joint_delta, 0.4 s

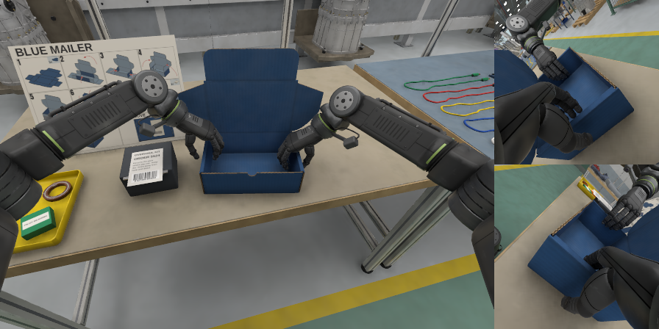R joints 76 35 -76 71 109 -72 -61, 578 -127 30, 0 0 -100, -1 100 0, 32, tips 13 17 104, 18 62 105, 3 62 105, -10 62 102, -23 61 92. L joints 81 35 -77 74 111 -71 -56, 575 106 69, 0 -3 -100, -1 100 -3, 34, tips 13 -16 104, 18 -62 106, 4 -62 105, -11 -62 102, -23 -61 93. Torso joints 601. Base. Head 0 45. Camera 136 0 474, 71 0 -71, 0 -100 0

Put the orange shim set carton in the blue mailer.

R557516477512560490510511t500495500i500506500m500506500r500506499l500509500 L554676485696464586740540t500520501i500480500m500479500r500479500l500479495 B500500500
